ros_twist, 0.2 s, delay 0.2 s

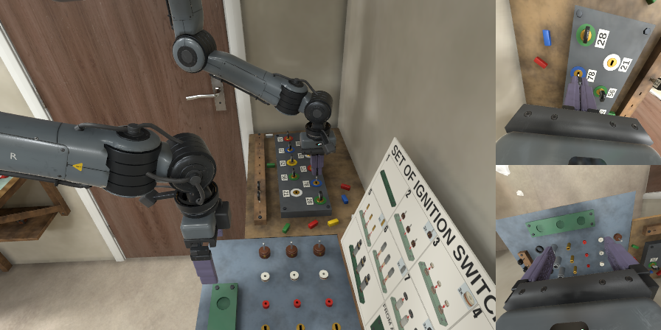R 90 -236 185, 0 0 -100, 0 100 0, 94. L 346 157 56, 0 0 -100, -100 0 0, 6. Base. Camera 211 -603 652, -8 80 -59, 99 2 -10

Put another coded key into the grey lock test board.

right_twist: {linear: {x: 0.000, y: 0.000, z: 0.000}, angular: {x: 0.00, y: 0.00, z: 0.00}}
right_gripper: {position: 0.094}
left_twist: {linear: {x: -0.001, y: -0.001, z: -0.061}, angular: {x: 0.00, y: 0.00, z: 0.00}}
left_gripper: {position: 0.000}
cmd_vel: {linear: {x: 0.000, y: 0.000}, angular: {z: 0.00}}
